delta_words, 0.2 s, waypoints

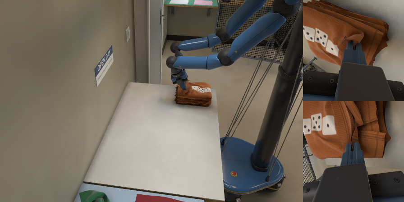R 234 903 1564, 31 87 -39, -91 39 14, 4. L 217 901 1444, 41 90 14, -91 39 14, 4. Base. Camera 1023, 0 57 82, 100 0 0

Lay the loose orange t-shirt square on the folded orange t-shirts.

R down 3 away 1 tipright 1 close 4 L left 1 down 3 tipright 1 open 2 B500500500
